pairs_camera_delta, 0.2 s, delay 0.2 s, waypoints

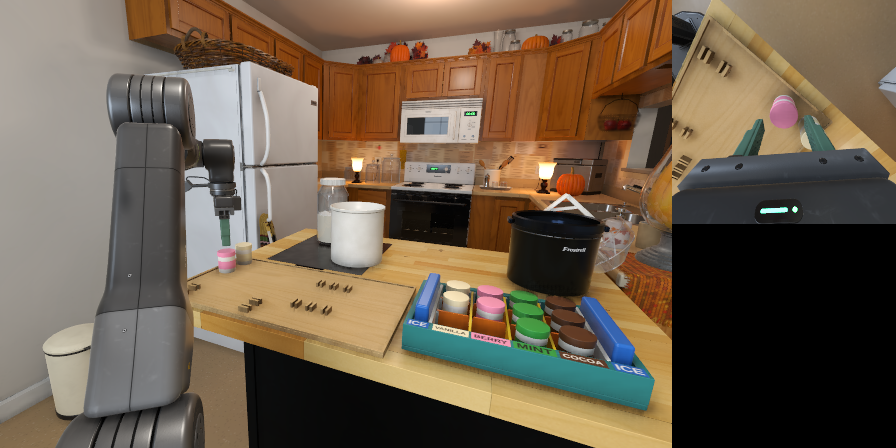R -301 39 887, -1 98 22, -36 -21 91, 57. Base. Camera 337, 2 -98 -22

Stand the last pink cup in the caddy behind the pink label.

position x=+2 y=+2 z=-2 rotation rx=+0.1 ry=+0.1 rz=+0.2 | base forward=+0 left=+0 turn_left=+0.0
